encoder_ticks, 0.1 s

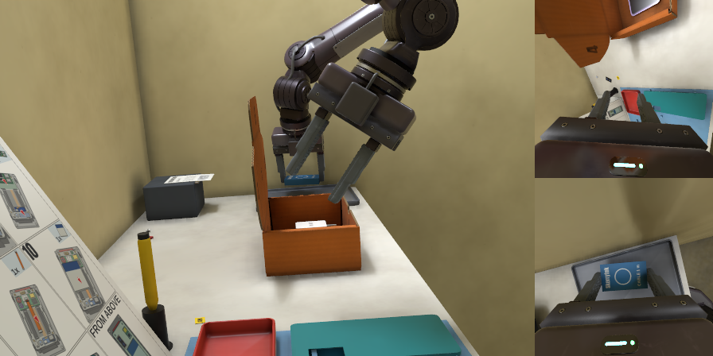R joints 0 47 -11 65 -49 -52 153, 358 -555 48, -6 -33 -94, -98 19 0, 79. L joints 70 18 -123 110 -54 -67 65, 372 48 160, 59 -1 -81, -76 35 -55, 48. Torso joints 943. Base. Camera 417 639 278, 2 -98 -19, -100 0 -8
2044,2586,1924,2792,1490,1456,3793,79,2842,2255,650,3301,1430,1287,2784,48,943,0,0,2048

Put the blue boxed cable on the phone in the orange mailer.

1956,2556,2095,2935,1380,1361,3781,74,2843,2255,647,3301,1433,1286,2784,48,943,0,0,2048
